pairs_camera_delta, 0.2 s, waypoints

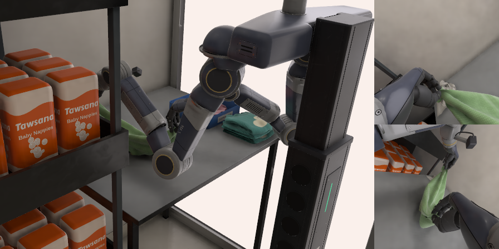R -39 16 1438, -30 83 47, -92 -38 8, 0, tips 17 44 121, 22 57 126, 4 56 125, -13 51 122, -27 54 109. L -323 -86 1430, -30 69 66, 59 68 -44, 0, tips 15 -44 122, 21 -58 125, 4 -56 124, -13 -53 122, -28 -55 109. Base. Camera 1560, 6 -90 -44

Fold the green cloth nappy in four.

R: position x=-7 y=+21 z=+1 rotation rx=-0.3 ry=+0.5 rz=-2.1 thumb thumb_x=+0 thumb_y=+14 thumb_z=-6 index index_x=-2 index_y=-13 index_z=-5 middle middle_x=+0 middle_y=-4 middle_z=-2 ring ring_x=+0 ring_y=+0 ring_z=+0 | L: position x=-11 y=+28 z=+1 rotation rx=-1.4 ry=+0.5 rz=-1.1 thumb thumb_x=+2 thumb_y=-12 thumb_z=-5 index index_x=-1 index_y=+9 index_z=-3 middle middle_x=+0 middle_y=+2 middle_z=-1 ring ring_x=+0 ring_y=+0 ring_z=+0 little little_x=+0 little_y=+0 little_z=+0 | base forward=+0 left=+0 turn_left=+0.0
